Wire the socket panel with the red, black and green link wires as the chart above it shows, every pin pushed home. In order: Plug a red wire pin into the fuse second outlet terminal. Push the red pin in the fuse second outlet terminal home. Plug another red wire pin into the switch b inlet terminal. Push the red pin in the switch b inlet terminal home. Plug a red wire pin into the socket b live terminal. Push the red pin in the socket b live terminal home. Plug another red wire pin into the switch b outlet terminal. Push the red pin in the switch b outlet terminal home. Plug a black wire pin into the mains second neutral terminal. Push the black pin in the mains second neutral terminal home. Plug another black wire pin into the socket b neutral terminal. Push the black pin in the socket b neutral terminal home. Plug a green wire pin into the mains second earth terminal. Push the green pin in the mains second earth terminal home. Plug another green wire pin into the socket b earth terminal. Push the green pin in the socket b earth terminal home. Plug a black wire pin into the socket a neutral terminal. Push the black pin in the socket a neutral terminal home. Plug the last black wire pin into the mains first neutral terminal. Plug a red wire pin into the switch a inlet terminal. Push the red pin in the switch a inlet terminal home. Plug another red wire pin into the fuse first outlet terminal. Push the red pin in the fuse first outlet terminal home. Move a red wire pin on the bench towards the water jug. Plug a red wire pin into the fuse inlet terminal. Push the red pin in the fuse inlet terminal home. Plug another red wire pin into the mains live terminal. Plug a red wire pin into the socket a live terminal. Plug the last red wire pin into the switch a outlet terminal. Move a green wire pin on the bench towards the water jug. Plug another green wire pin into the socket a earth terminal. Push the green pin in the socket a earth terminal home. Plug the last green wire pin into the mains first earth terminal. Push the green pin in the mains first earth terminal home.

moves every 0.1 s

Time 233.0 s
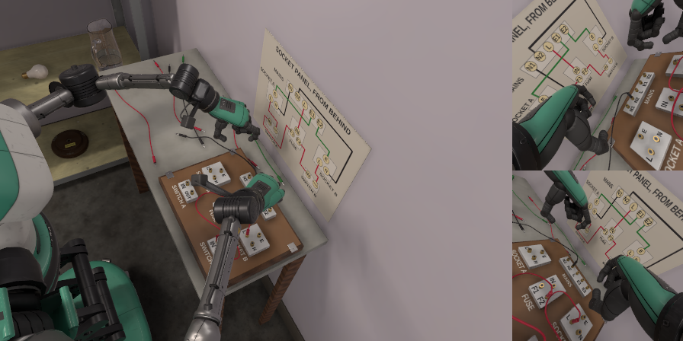C554 R515688361507599514554485583005t518532606i518561607m507543575r490540566l479539560e481639249 L502688409516599502401516504037t515489613i515418614m506456575r490460566l479461559e399677434

R459500538497508502500 L460502538500498504500
R459500538497508502500e501478540 L460501538499498504500
R460500538497507503500e498478544 L460501538499498504500
R460500538497507503500e496480546 L460501539499498503500
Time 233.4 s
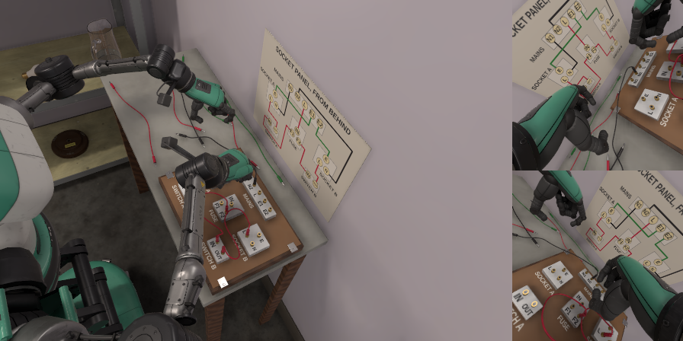C554 R500688374505599509562490577005t518532606i518561607m507543575r490540566l479539560e481630266 L487688422512599501401512501037t515489613i515418614m506456575r490460566l479461559e382677441

R460500538497508503500e494484548 L460501539500498503500
R460500537498508502500e491486549 L460500538500498504500
R460500537497507502500e487489550 L460501538499498504500
R461500536497507502500e484491550 L460500538499498503500
